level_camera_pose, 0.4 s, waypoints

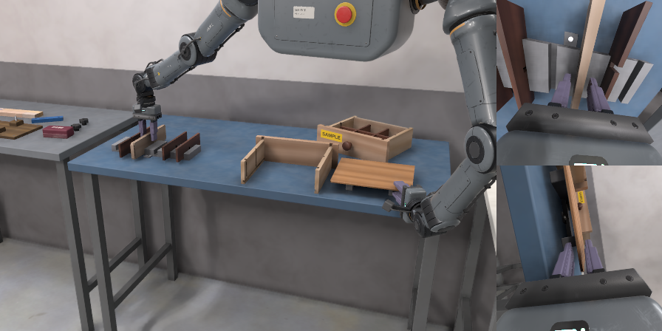R 440 619 1361, -12 0 99, 0 -100 0, 24. L -377 599 1810, -1 100 0, -94 -1 33, 33. Base. Camera 654, 0 37 93, 100 1 0
R610655590488500599500400500024 L406650703499600500406499533033 B500500500

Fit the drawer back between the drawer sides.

R610655590488500599500400500000 L406650702500600500406499533000
